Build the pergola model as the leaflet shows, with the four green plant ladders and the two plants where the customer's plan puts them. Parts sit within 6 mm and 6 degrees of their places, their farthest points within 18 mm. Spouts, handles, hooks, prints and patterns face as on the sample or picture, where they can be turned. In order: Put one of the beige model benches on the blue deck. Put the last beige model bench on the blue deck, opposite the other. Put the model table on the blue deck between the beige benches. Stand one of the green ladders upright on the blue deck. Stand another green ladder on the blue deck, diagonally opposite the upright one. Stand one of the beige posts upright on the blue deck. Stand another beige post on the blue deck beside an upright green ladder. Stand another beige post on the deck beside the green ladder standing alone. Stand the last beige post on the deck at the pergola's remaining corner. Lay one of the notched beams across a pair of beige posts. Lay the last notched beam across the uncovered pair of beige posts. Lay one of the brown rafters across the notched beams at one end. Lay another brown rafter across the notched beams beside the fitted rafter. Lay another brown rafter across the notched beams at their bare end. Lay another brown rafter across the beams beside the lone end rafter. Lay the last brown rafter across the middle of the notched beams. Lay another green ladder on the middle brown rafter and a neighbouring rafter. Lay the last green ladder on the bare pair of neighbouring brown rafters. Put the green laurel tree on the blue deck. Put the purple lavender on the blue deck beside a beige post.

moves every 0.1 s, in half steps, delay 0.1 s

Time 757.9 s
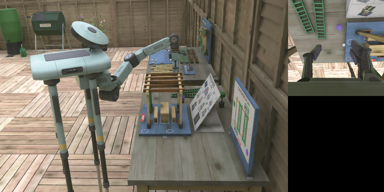C523 R553679778504600499491500400084e468655782

R502594501500502504500
R500582500501500503500
R498558499
R500536500
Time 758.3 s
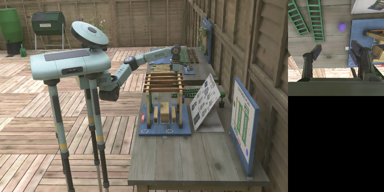C523 R553700779500600500490500401084e466663786

R500516500
hold
hold
hold
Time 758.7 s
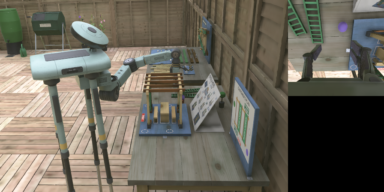C523 R553705779500600500490500401084e466665787

B504502500
B515507500
B528513500
B540518499
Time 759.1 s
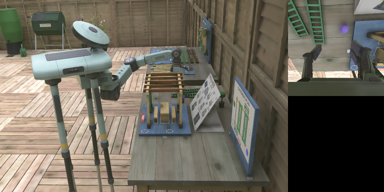C523 R556704782501600501490501401084e468665789

B547521499
B548522499
B540519499
B529513500
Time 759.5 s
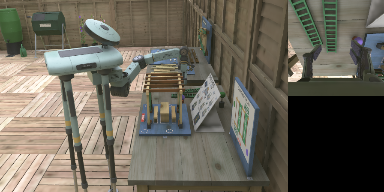C523 R572705798500600500490500401084e483665804

B515507500
hold
R498498499
hold
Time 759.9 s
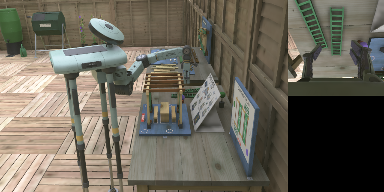C523 R576705803500600500489500401084e489665811

hold
hold
hold
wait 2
R500512500
